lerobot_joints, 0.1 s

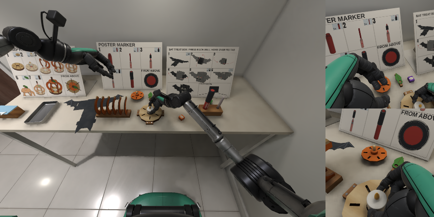R joints 38 13 -38 92 38 -56 36, 551 68 41, -9 56 -82, 97 23 6, 20, tips 15 22 124, 15 69 125, 7 44 67, -10 41 59, -20 38 54. L joints 108 74 -93 107 99 -46 43, 552 217 258, 1 -58 -82, -100 0 -2, 16, tips 15 -31 124, 24 -62 126, 6 -62 125, -10 -40 66, -21 -39 60. Torso joints 236. Base. Head 0 40. Camera 142 0 487, 68 0 -74, 0 -100 0
{"right_j1.pos": 37.8, "right_j2.pos": 13.5, "right_j3.pos": -38.5, "right_j4.pos": 91.6, "right_j5.pos": 37.9, "right_j6.pos": -56.1, "right_j7.pos": 36.1, "right_grip.pos": 20, "right_thumb_x.pos": 15.4, "right_thumb_y.pos": 21.6, "right_thumb_z.pos": 124.0, "right_index_x.pos": 15.2, "right_index_y.pos": 68.8, "right_index_z.pos": 125.2, "right_middle_x.pos": 6.6, "right_middle_y.pos": 43.6, "right_middle_z.pos": 66.7, "right_ring_x.pos": -9.7, "right_ring_y.pos": 40.9, "right_ring_z.pos": 59.3, "right_little_x.pos": -20.4, "right_little_y.pos": 38.5, "right_little_z.pos": 54.1, "left_j1.pos": 107.6, "left_j2.pos": 74.1, "left_j3.pos": -92.6, "left_j4.pos": 106.8, "left_j5.pos": 99.1, "left_j6.pos": -46.0, "left_j7.pos": 42.9, "left_grip.pos": 16, "left_thumb_x.pos": 15.1, "left_thumb_y.pos": -31.4, "left_thumb_z.pos": 124.5, "left_index_x.pos": 23.7, "left_index_y.pos": -62.3, "left_index_z.pos": 125.7, "left_middle_x.pos": 5.9, "left_middle_y.pos": -61.7, "left_middle_z.pos": 125.2, "left_ring_x.pos": -9.9, "left_ring_y.pos": -40.3, "left_ring_z.pos": 66.2, "left_little_x.pos": -21.3, "left_little_y.pos": -39.2, "left_little_z.pos": 60.0, "t1.pos": 236.2, "forward.pos": 0.0, "left.pos": 0.0, "turn_left.pos": 0.0, "pan.pos": 0.0, "tilt.pos": 39.7}

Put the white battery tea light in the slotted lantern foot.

{"right_j1.pos": 37.5, "right_j2.pos": 13.4, "right_j3.pos": -38.6, "right_j4.pos": 90.9, "right_j5.pos": 38.1, "right_j6.pos": -55.6, "right_j7.pos": 35.8, "right_grip.pos": 5, "right_thumb_x.pos": 16.2, "right_thumb_y.pos": 33.1, "right_thumb_z.pos": 121.7, "right_index_x.pos": 16.6, "right_index_y.pos": 57.6, "right_index_z.pos": 122.5, "right_middle_x.pos": 6.6, "right_middle_y.pos": 43.5, "right_middle_z.pos": 67.2, "right_ring_x.pos": -10.1, "right_ring_y.pos": 40.5, "right_ring_z.pos": 59.5, "right_little_x.pos": -19.9, "right_little_y.pos": 38.4, "right_little_z.pos": 54.1, "left_j1.pos": 107.6, "left_j2.pos": 74.1, "left_j3.pos": -92.6, "left_j4.pos": 106.8, "left_j5.pos": 99.1, "left_j6.pos": -46.0, "left_j7.pos": 42.9, "left_grip.pos": 16, "left_thumb_x.pos": 15.2, "left_thumb_y.pos": -31.4, "left_thumb_z.pos": 124.5, "left_index_x.pos": 23.9, "left_index_y.pos": -62.6, "left_index_z.pos": 125.5, "left_middle_x.pos": 5.8, "left_middle_y.pos": -61.7, "left_middle_z.pos": 125.2, "left_ring_x.pos": -9.9, "left_ring_y.pos": -40.4, "left_ring_z.pos": 66.4, "left_little_x.pos": -21.0, "left_little_y.pos": -39.1, "left_little_z.pos": 60.3, "t1.pos": 236.2, "forward.pos": 0.0, "left.pos": 0.1, "turn_left.pos": 0.0, "pan.pos": 0.1, "tilt.pos": 39.6}
